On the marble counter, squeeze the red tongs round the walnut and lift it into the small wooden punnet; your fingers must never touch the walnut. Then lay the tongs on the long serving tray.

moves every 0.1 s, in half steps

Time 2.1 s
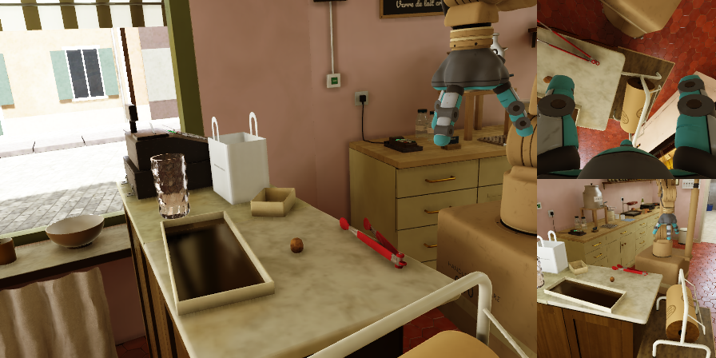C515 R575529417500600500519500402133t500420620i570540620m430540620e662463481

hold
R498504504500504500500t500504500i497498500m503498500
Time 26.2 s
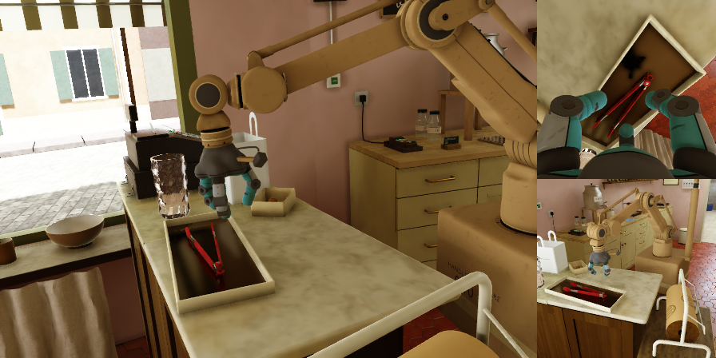C515 R472564451506600503409507459057t500460620i533519620m466519620e573485458

R500500500
hold
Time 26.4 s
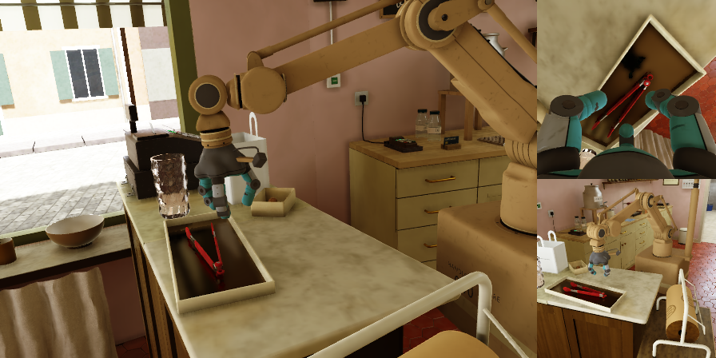C515 R472564451507600503409507459057t500460620i533519620m466519620e573485458

hold
hold
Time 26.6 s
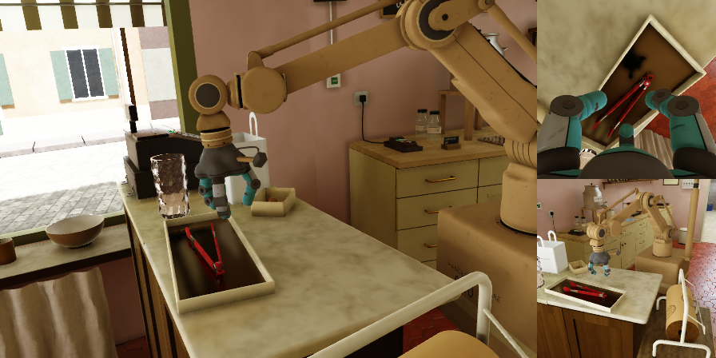C515 R472564451507600503409507459057t500460620i533519620m466519620e573485458

hold
hold
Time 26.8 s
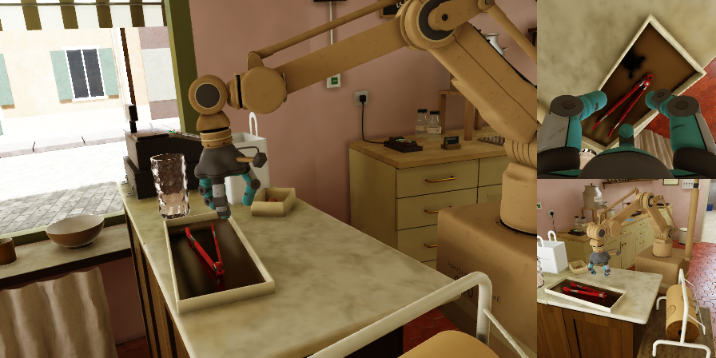C515 R472564451507600503409507459057t500460620i533519620m466519620e573485458

hold
hold
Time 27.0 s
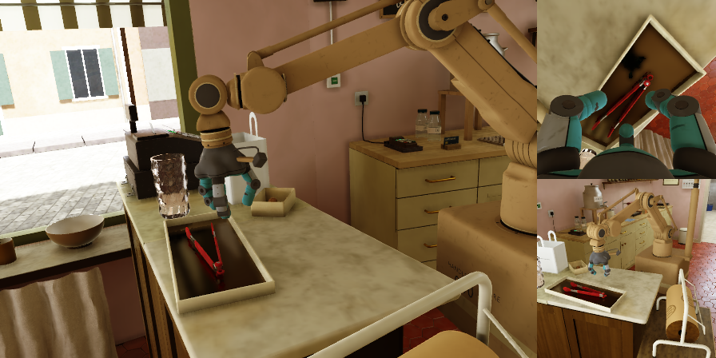C515 R472564451507600503409507459057t500460620i533519620m466519620e573485458

done
